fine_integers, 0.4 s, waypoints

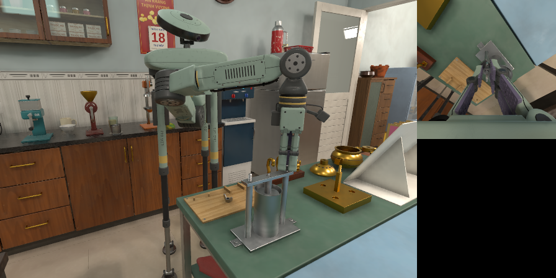R 762 177 182, 0 0 -100, 89 -46 0, 14. Base. Camera 1262 -141 397, -94 20 -26, 21 98 -1
76168,17739,18202,-26833,-16339,-55,1431,0,0,0

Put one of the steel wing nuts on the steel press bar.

76154,17720,18170,-28904,-12321,-54,2979,-3,3,1
